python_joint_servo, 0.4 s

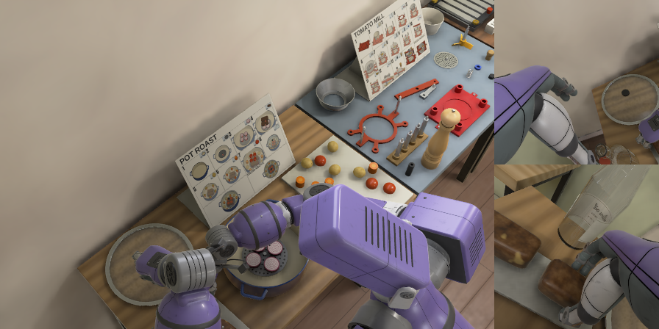R joints 98 2 -77 69 77 -57 -24, 521 173 778, 0 0 -100, 12 99 0, 58, tips 14 10 124, 24 84 125, 6 84 125, -10 40 66. L joints 125 53 -40 103 74 -115 38, 499 274 1167, 0 0 -100, -100 0 0, 96, tips 15 12 123, 23 -106 124, 6 -106 125, -10 -40 67. Torso joints 339. Base. Camera 86 533 2196, 35 -47 -81, -81 -59 -1
right.servo_j([1.711, 0.042, -1.343, 1.197, 1.351, -0.993, -0.426])
right.gripper.move(0.058)
right.move_thumb(0.014, 0.010, 0.124)
right.move_index(0.024, 0.084, 0.125)
right.move_middle(0.006, 0.084, 0.125)
right.move_ring(-0.010, 0.040, 0.066)
left.servo_j([2.190, 0.925, -0.692, 1.805, 1.296, -2.006, 0.665])
left.gripper.move(0.096)
left.move_thumb(0.015, 0.012, 0.123)
left.move_index(0.023, -0.106, 0.124)
left.move_middle(0.006, -0.106, 0.125)
left.move_ring(-0.010, -0.040, 0.067)
torso.move(0.339)
base.move(0.000, 0.000, 0.000)

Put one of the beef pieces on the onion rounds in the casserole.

right.servo_j([1.712, 0.043, -1.343, 1.200, 1.350, -0.993, -0.424])
right.gripper.move(0.047)
right.move_thumb(0.015, 0.016, 0.124)
right.move_index(0.024, 0.079, 0.125)
right.move_middle(0.006, 0.079, 0.125)
left.move_middle(0.005, -0.106, 0.125)
left.move_ring(-0.010, -0.040, 0.066)
